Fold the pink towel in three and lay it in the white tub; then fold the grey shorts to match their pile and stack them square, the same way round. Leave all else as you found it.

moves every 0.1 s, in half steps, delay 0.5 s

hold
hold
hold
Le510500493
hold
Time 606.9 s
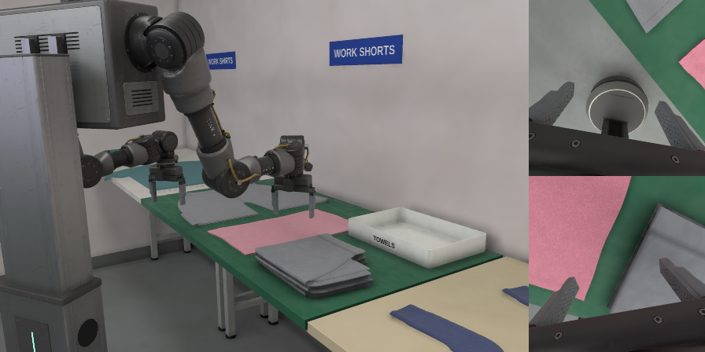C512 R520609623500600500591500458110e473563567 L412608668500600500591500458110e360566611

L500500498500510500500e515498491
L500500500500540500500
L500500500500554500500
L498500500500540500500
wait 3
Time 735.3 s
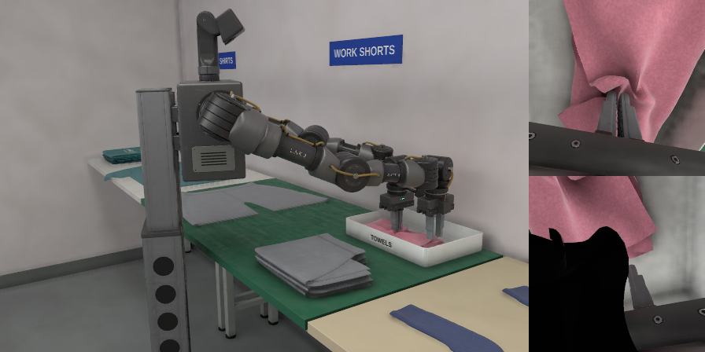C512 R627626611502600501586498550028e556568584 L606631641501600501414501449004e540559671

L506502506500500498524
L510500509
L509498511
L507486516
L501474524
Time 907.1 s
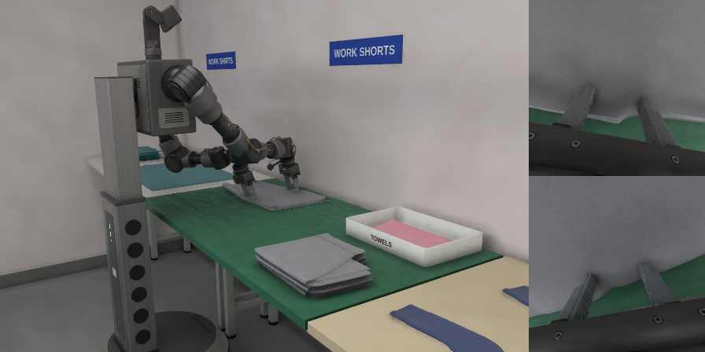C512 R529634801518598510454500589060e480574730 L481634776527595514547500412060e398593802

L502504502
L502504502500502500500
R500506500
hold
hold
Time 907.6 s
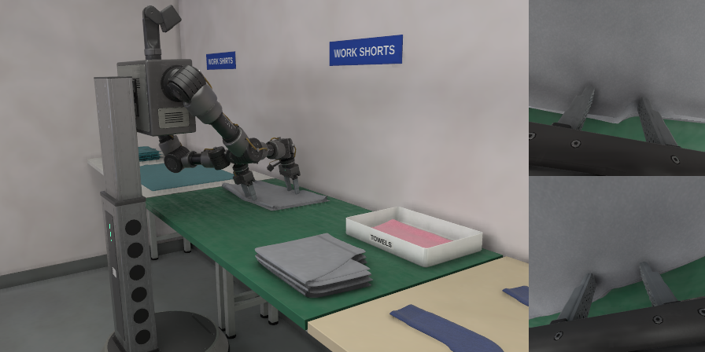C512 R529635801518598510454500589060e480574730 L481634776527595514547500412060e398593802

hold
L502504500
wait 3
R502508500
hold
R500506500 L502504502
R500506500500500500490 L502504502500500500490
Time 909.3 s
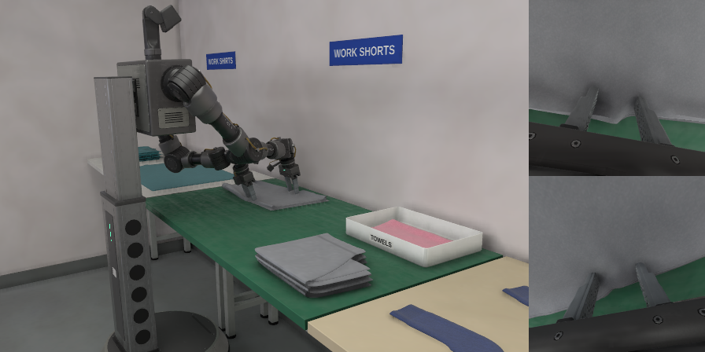C512 R529635801518598510454500589050e480574731 L481635776528595514546500411050e398593802

L500504500498500500490
L500506500500500500503
hold
R500506498500500500491 L502504500500500502493
hold
R502508498 L500506500500500500490
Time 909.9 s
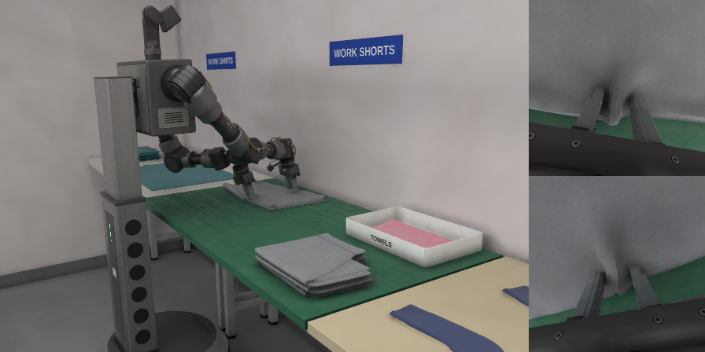C512 R529635802519598510454500589035e480574730 L481635776528595514546500411033e397594802

L500506500500500500500
hold
L500504502
R500508498498500502492 L500504500500500500490
L500506500500500500490
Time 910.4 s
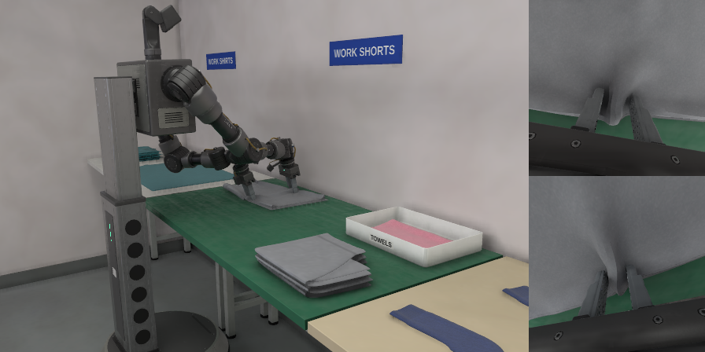C512 R529635801519598510454500589026e480574730 L481635776527595514546500411027e398593802

L500506500500500500490
R500506498500500500500 L500506502
hold
R500508498
R500508500500500500492 L500504502500500502493
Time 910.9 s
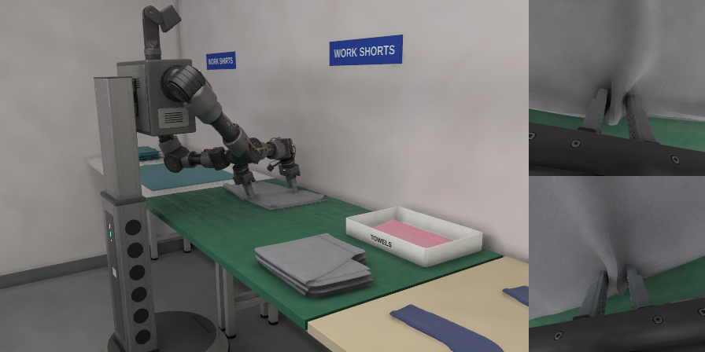C512 R529635801518598509454500589026e480574731 L481635776528595514546500411019e398593802

hold
L500506500500500502493
L500506500500500500493
R502508498500500500493 L500506500500500500494
R502508498500500500493 L500506500500500500494
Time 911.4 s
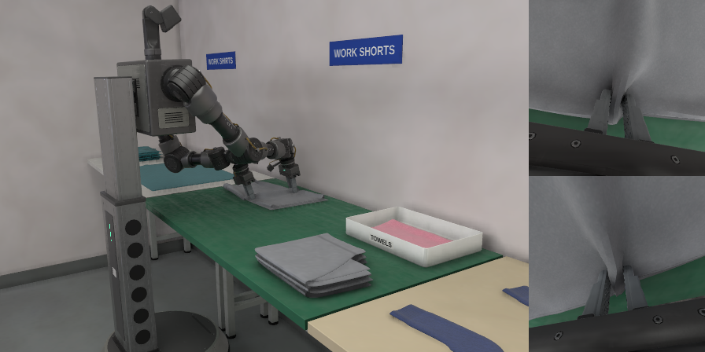C512 R529635802519598510454500589014e480574730 L481634776528595514546500411014e398593802

R502508498498500500495 L500506500500500502495
R500508498498500502495
R500508498498500502495
R500508498500500500500
hold
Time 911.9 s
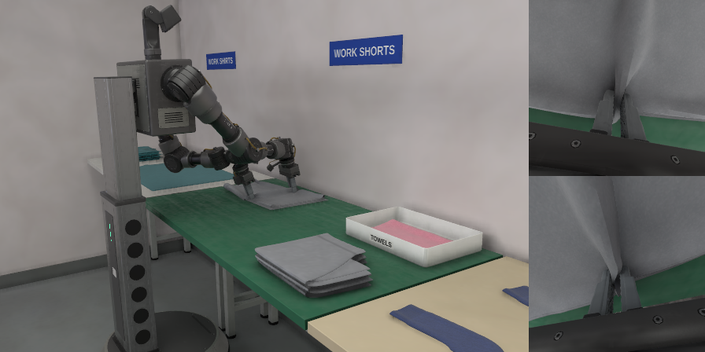C512 R529635802519598510454500589011e480574730 L481634776528595514546500411011e398593802

hold
hold
hold
hold
R502504500 L500502500
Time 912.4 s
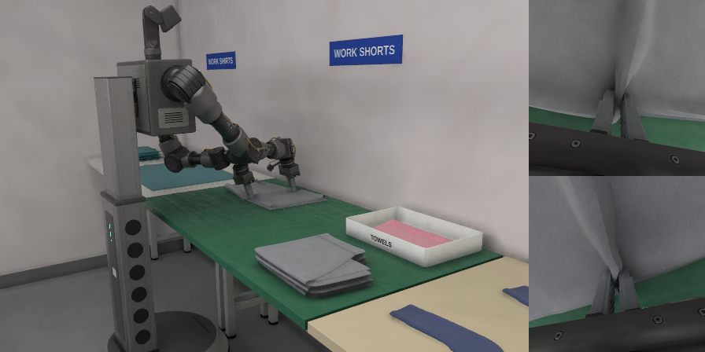C512 R529635801519598510454500589008e480574730 L481634776528595514546500411011e398593802

R502492500e500484502 L500490500e496488498
R502476500e500468502 L500474500e496470498
R500456500e500454500 L500454500e498454498
R498440500e500450500 L500442500e502450500
R498440498e500452500 L500440500e504450502
R500448498e500452500 L500448500e502452500
R502456500e500452500 L500454500e500454500
R502454500e500452502 L500454500e500454500
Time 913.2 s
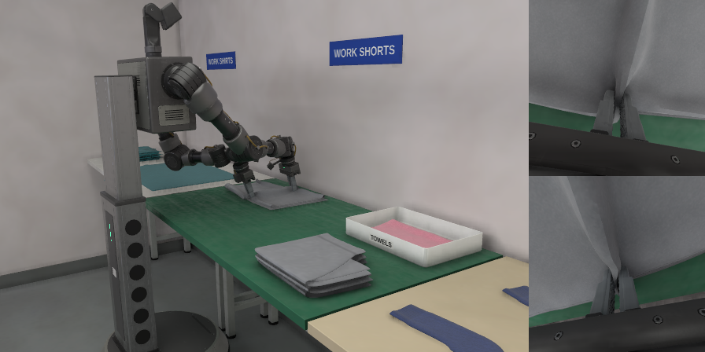C512 R529632801518598509454500589008e480572730 L481631776527595514546500411010e398591802

R500452500e500452500 L500452500e500454500
R498450500e500452500 L498452498e500452500
R498458500e500452500 L498460498e498454498
R500472500e502456502 L500472500e496460496
L500488500e496478496
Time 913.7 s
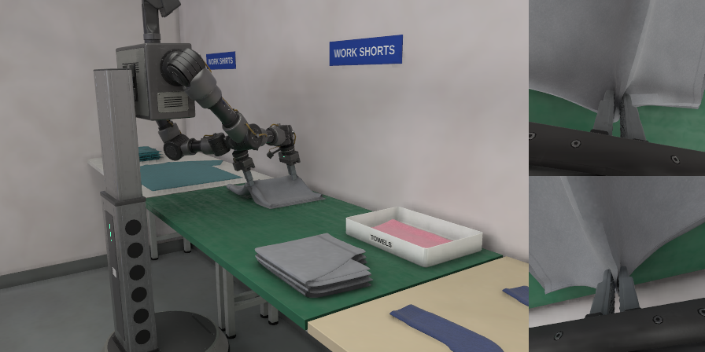C512 R529618801519598510454500589008e480558730 L481617777527595514546500411010e398577802

Le498494498
hold
hold
hold
R500496496502504500500 L498496504500504500500
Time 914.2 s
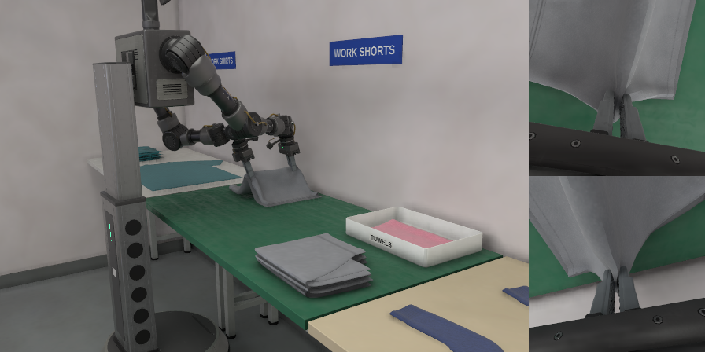C512 R529610801519598510454500589008e480548730 L481609776527595514546500411010e397567802

R502494492502508500500 L496496508502508500500
R505492488502512500500 L493494510502510500500
R505492488504512502500 L493494510504512500500
R503492486504512502500 L495492512504514500500
R503490486504514500500 L495492512504514500500
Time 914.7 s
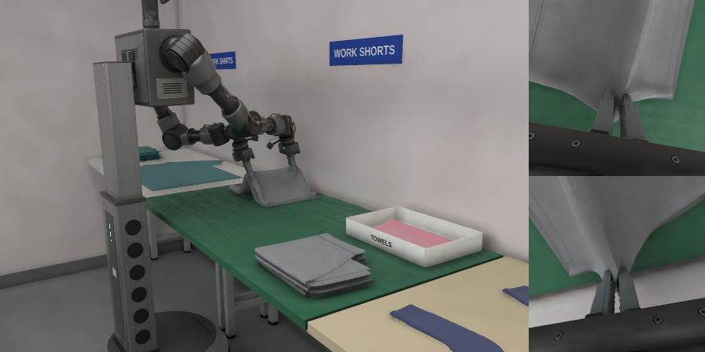C512 R529610801519598510454500589008e480548730 L481609777527595514545500411010e397567802

R505488486504516500500 L495492514504514502500
R505488484504516500500 L493490514504516502500
R503490482504518502500 L493490516504518502500
R503488482504518502500 L493490516506518500500
R503486484504520502500 L495488516506518500500
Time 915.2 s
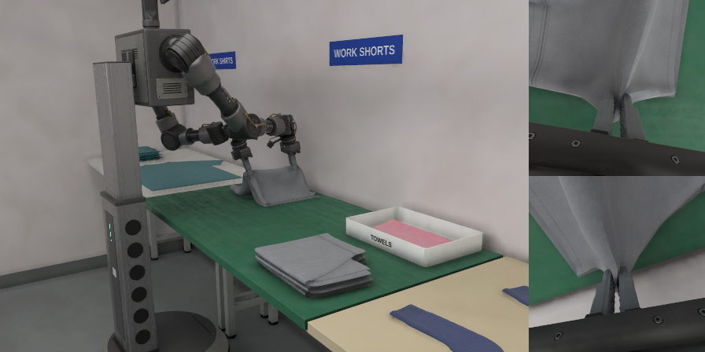C512 R530608798518598510463497593008e479550728 L480608779529595514537503407010e395568804

R503486484506520500500 L495488518506518502500
R503486484506520500500 L495486518504520502500
R503484482506520500500 L495486518506520502500
R501482482506520500500 L497484518508520500500
R499484482508522500500 L497484520510520499500
